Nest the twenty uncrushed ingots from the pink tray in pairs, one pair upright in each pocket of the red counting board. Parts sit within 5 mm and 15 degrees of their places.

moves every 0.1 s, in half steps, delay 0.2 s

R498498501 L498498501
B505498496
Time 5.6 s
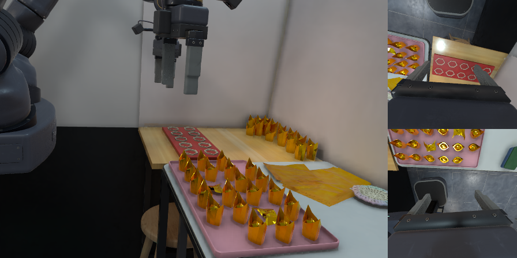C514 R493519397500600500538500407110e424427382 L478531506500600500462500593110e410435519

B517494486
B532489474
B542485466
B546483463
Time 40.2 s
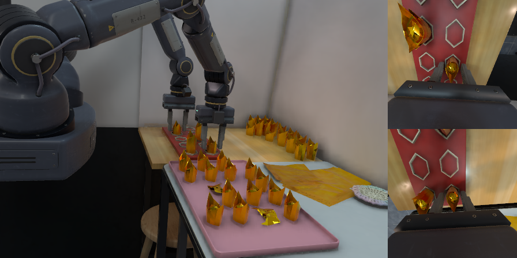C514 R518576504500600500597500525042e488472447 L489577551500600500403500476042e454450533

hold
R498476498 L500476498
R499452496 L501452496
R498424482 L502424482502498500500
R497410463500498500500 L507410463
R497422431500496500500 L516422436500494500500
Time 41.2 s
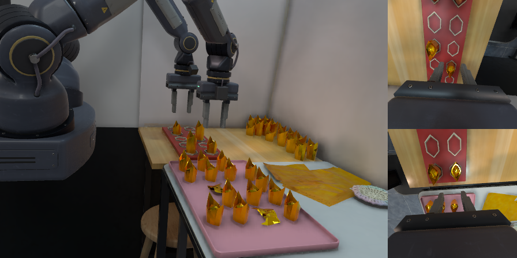C514 R518556488501600500596499528042e485455433 L493556537500600501404500472042e445437521

R495500382498494500500 L528500389500492500500
R494498384498494500500 L528500391500492500500
R494498386500494502500 L526500392498492500500
R494498386500494502500 L528500391498490500500
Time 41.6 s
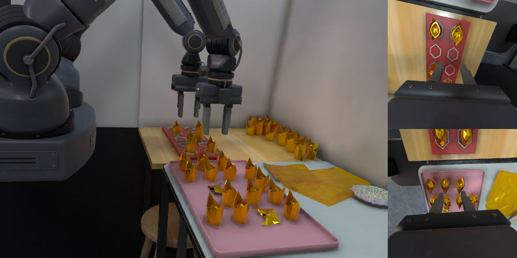C514 R517555461501600500595499532042e483445412 L499556511500600501406500465042e449437505

R496500385 L528498391500490500500
R496500389500496500500 L526498392500492500500
R494500386500494500500 L526500390498492498500
R494498388500494500500 L525500394498492498500
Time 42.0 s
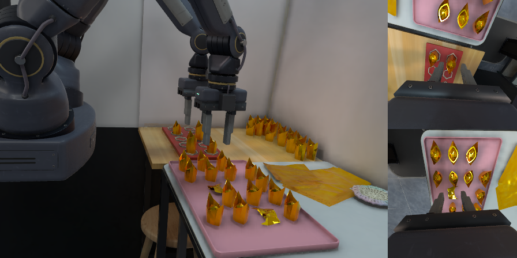C514 R516555437500600501594499535042e479441396 L506556488499600501409500459042e452440491

R494498388498496500500 L527500395500492500500
R494502388498496500500 L528502393500492500500
R495506393500494500500 L525506396500492500500
R495514409 L521514412498492498500
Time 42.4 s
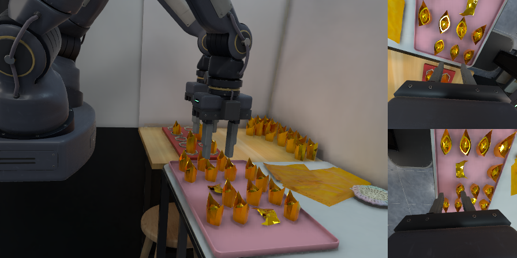C514 R515555416500600500592500539042e474439386 L511556468499600501411500454042e453444480

R495522431498498500500 L516522434
R497524459498498500500 L509526461498498500500
R498522482 L502522482500498500500
R499512494 L501512496
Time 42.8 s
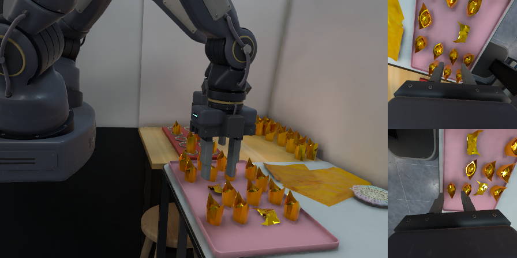C514 R515559399500600500591500541042e471439377 L515560451500600501413500450042e456451469

hold
hold
hold
hold
hold
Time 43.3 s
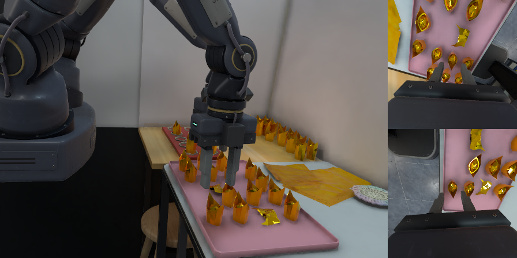C514 R515562397500600500591500541042e472441376 L516562449500600501414500449042e457454466

hold
R498498504 L497498506
R497498506
hold
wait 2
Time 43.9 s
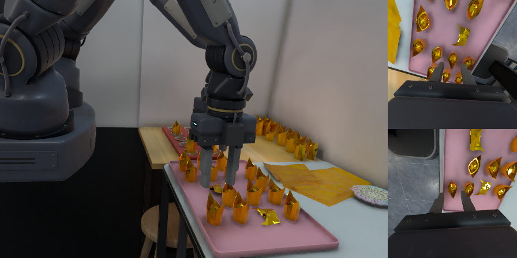C514 R515562398500600500591500541042e472441376 L516562450500600501414500449042e457454467

R498522502500498500500 L496522501498504500500
R498546504 L496546501498508500500
R500560502500498500500 L498562502500508500500
R500558502500498498489 L498558500500504500489
R498544502 L496544501
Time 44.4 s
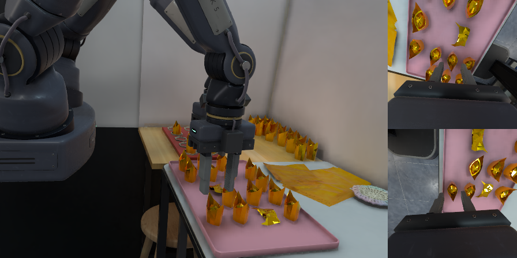C514 R515567398500600500591500542042e476443377 L515567450500600500412500452042e459456467

R496526501 L498526502
R498508502 L498510502
hold
R498500500
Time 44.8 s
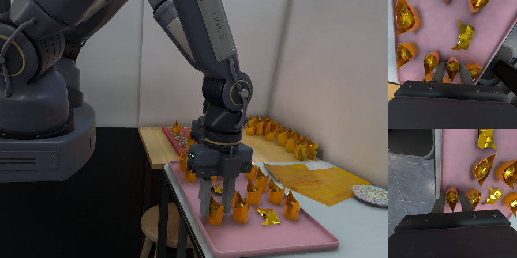C514 R515576398501600501590499543032e482449378 L515577450499600500412500453032e463462465

hold
hold
hold
R498478502 L498478502
R498454504 L498454504
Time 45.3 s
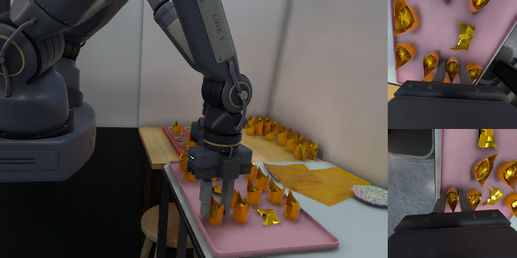C514 R515577398501600501590499543031e483449378 L515577450500600500412500453032e463462465

R498424516500502500500 L494426513e477452523
R498410532 L490412529500502500500e469442534
R500418561500504500500 L485418557500504500500e470438549
R499444587 L476444582500506500500
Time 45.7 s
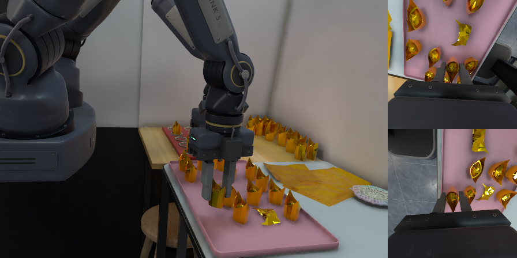C514 R515566400501600501591499542031e477444378 L515566452500600500411500453032e460456467

R503468605500504502500 L473468599500506500500
R502486609500506502500 L470486607500506500500
R500496611500506500500 L470496607500508500500
R500498611500506500500 L471498605500508500500
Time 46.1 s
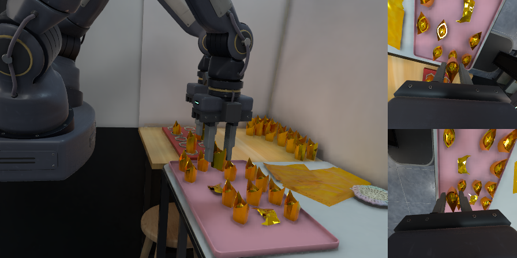C514 R516555418500600500592500540031e473439384 L510556469500600500410500457032e454444479

R502498613500506500500 L470498609502506500500
R502498611500506500500e523516575 L470498607502506500500
R502498613500504498500 L470498607500508500500
R502498613500504498500 L468500607500508500500
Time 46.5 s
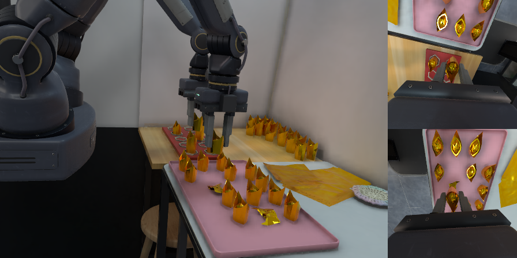C514 R516555441500600500593500536031e479441397 L504556492500600500408500462032e452439493

R502498613500506500500 L468500609500506500500
R502498611500506500500 L471498605502506500500
R502500613502506500500 L470498607502506500500
R502500611502506498500 L470498607500508500500
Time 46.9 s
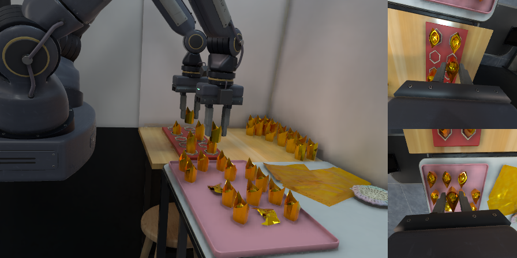C514 R517555465500600500595500532031e483445413 L498556514500600500406500467032e448437506

R500500609 L471500605500508500500
R501498605500504500500 L471498601502506500500
R501498589500504500500 L475498586502504500500
R501500575500504500500 L479500572500504500500
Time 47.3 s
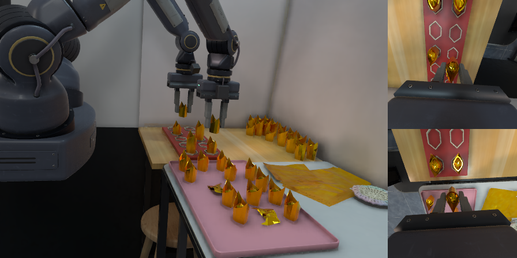C514 R517555489500600500596500529031e485453429 L492556537501600500404500472032e445437519

R500502548 L486502547500504500500
R500502528502502498500 L491502527
R500500512 L497500512
R500500504 L498498504
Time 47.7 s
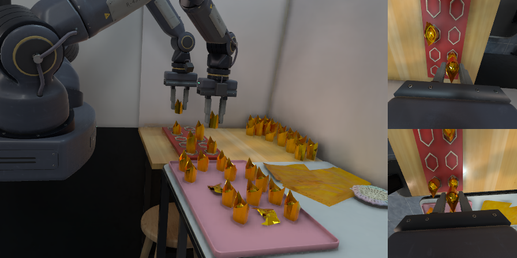C514 R518555503500600499597500526031e484460441 L489556550500600500403500475032e442438527

hold
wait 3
R499498496
R501498494 L501498494
R501498494
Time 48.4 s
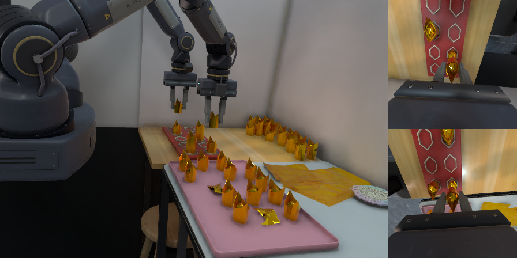C514 R518556504501600500597499526031e484461443 L488556552500600500403500475032e442438528

L501498494
hold
hold
R498522500500498500500 L498522500
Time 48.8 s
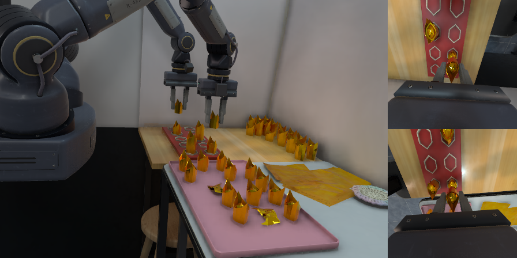C514 R518556504501600500597499526031e484461442 L489556551500600500403500475032e442438528

R498548500 L496546501
R498564500500498502500 L496562501
R498560500500498500511 L498558500502500500510
R498548498 L498546498
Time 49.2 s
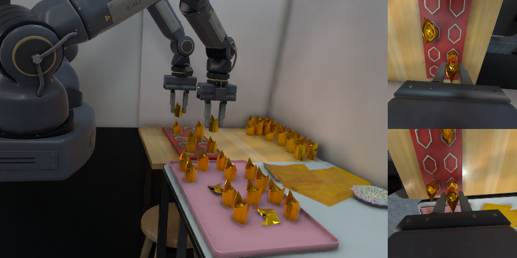C514 R518561504500600500596500527031e485464443 L489561551500600500403500475032e445441529

R498528498 L498526498500500500500
L498510498
R498502498
hold
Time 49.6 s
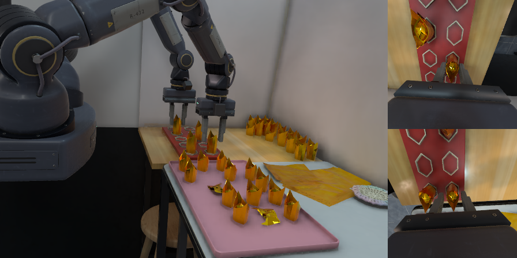C514 R518571504500600500596500527042e487469446 L488571552500600500403500475037e451446531

hold
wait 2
R498478498 L500478498
R499456494 L501456494
R499432476 L501434474e464462479
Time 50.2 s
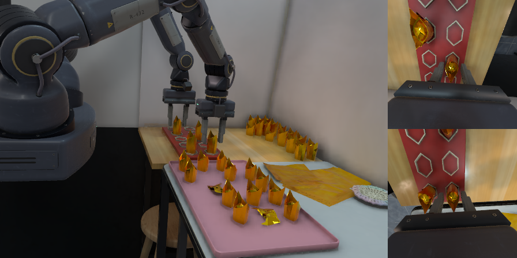C514 R518571504500600500596500527042e487469446 L488572551500600500403500475042e451447531

R502426450 L505426448500502500500e462458467
R506442422500502502500 L510440421e475464455
R508468404500502502500 L512466401e492476449
R509486394500502500500 L513488393500502500500
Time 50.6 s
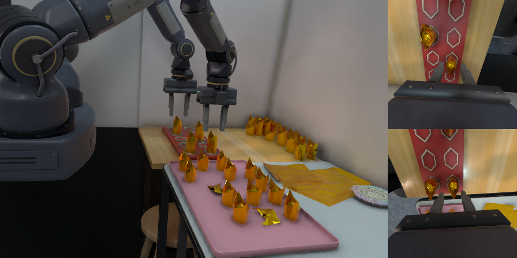C514 R518559499501600500596499527042e485461440 L489560547500600500403500475042e445439527

R510494392500502500500 L514496391
R508498392500502500500 L512498389500502500500
R509500394500502500500 L512498391
R509498394 L512500391500502500500
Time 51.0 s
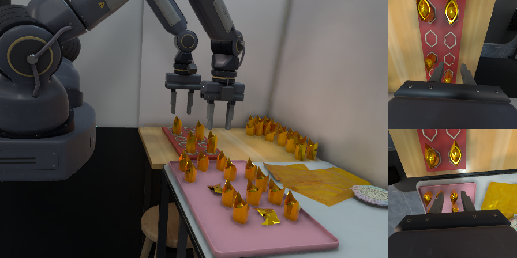C514 R521555478500600500597500526042e485451424 L492556525500600500403500476042e444435515

R508498390500502500500 L512500389
R507498394500502500500 L512500391498502500500
R507500394 L514498391
R510500392498502500500 L514498389500502500500
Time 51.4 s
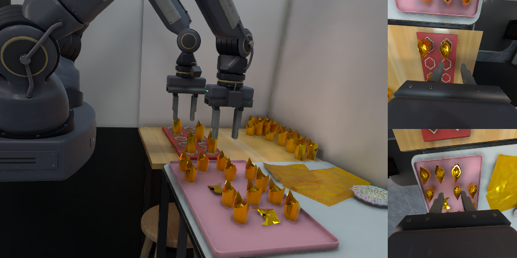C514 R523555455500600501597500525042e484446409 L495556502500600501403500477042e446435502

R509498394 L512500393500502500500
R507498396500504500500 L512500393498502500500
R507500394 L514500391498502500500
R507502396 L514502393500502500500
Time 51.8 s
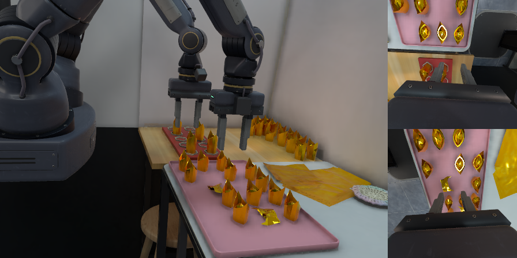C514 R525555433500600500597499524042e481443396 L498556479500600501402500479042e448437488

R508506402 L511508399
R507514416498502500500 L509516414498502500500e514530455
R504522436 L506522434e516528466
R503524462 L505524462e515524478
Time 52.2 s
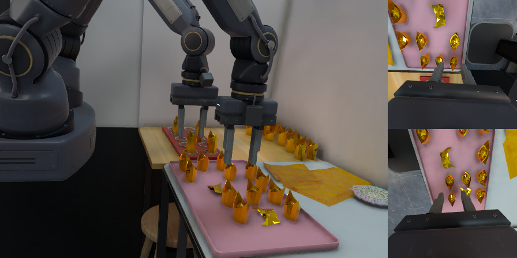C514 R527556411500600501598500522042e478442384 L501557456499600501402500480042e449442474

R500522482 L502520482e510518485
R497512496 L499512496e507510495
R496502501500500500500 Le504502499
R498498502
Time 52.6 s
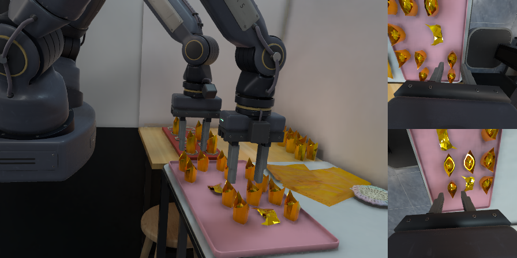C514 R528561401500600500598500521042e479445380 L502562446499600500402499481042e452447469

hold
hold
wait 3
R498498504 L497498506
R497496506
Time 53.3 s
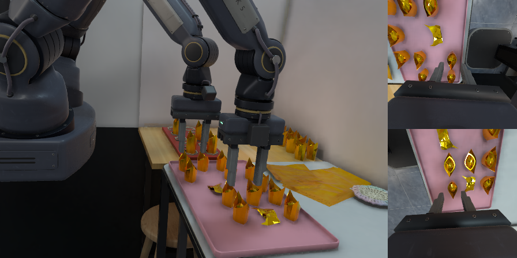C514 R528562401500600500598500521042e479445380 L502562446499600500402499481042e452447468

hold
R498498502
hold
R498502502 L498502500
R498520502500502500500 L498520500500500498500
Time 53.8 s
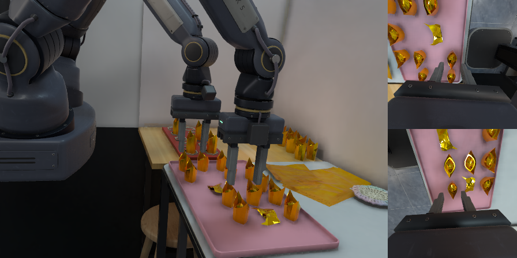C514 R528562402500600500598500521042e479445380 L502562447499600500402499481042e452447469

R498542500 L500542500
R498558498500502500500 L500558502
R500560500500502500489 L500558500500500500489
R498546502 L498546502
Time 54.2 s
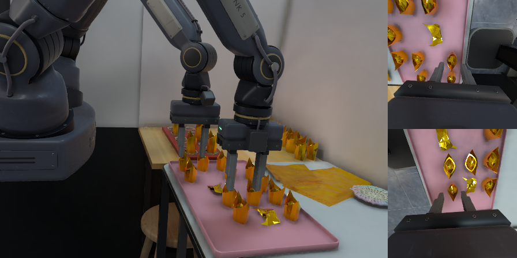C514 R528566402500600500598500520042e482447381 L502567446500600500402500481042e454450467

R498528502 L498528502
R496512501 L498512502
hold
hold
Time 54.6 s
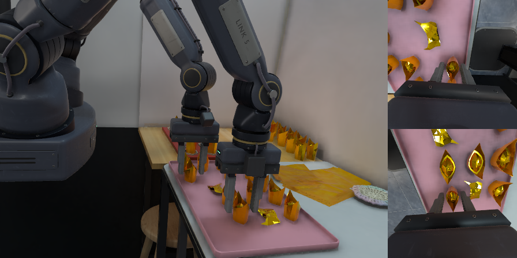C514 R528576402500600501598500520034e488453382 L503577446500600500402500481032e458456465

R498498500
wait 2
R498476502 L498478502
R498452504 L498452504
R496424516 L498424514
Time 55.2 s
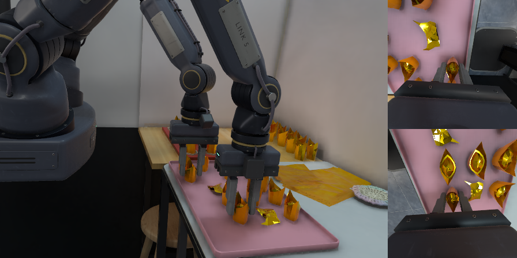C514 R528577401500600500598500520032e488453382 L502577446500600500402500481031e458456465

R490410531 L498410530
R484418561 L499420558500498500500
R477444586500498500500 L499446585
R473470603 L501470603
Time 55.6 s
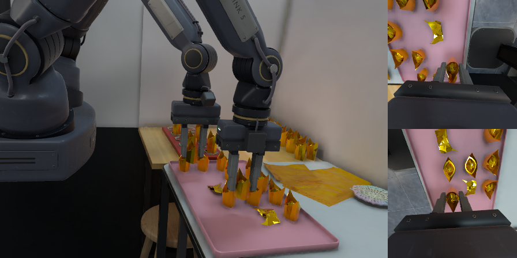C514 R527563404500600500598500520032e480445382 L503563449500600500402500481031e452447469

R470486607500498500500 L502486609500498500500e501480569
R470496609500498500500 L500496609e506488567
R470498609 L501498607e504492563
R470498609500498500500 L499498607502498500500e502494561
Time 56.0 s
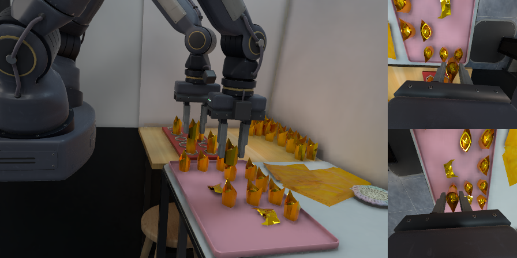C514 R521555427500600500598500521032e478441394 L503555472500600500402500479031e450439486

R470498609 L501498607
R470498607 L501498605
R470498611500498500500 L501498607
R470500607 L499498601500498500500
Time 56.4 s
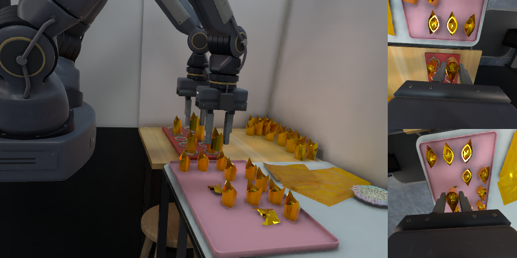C514 R516555447500600500598500522032e480442404 L503555491500600500402500478031e451439496

R470500607 L500498599
R470498609502498500500 L502498599
R470498609 L502498599502498498500
R470498609 L502498599
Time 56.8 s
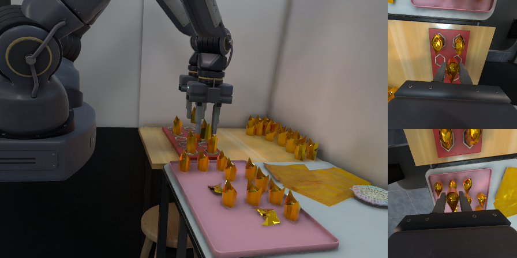C514 R510555470500600500597500523032e481445419 L504555513500600500403500477031e451439508

R470498609500498498500 L500498599500498500500
R471498605 L500498595
R471500603500498500500 L500498593500498500500
R477500590 L500500579
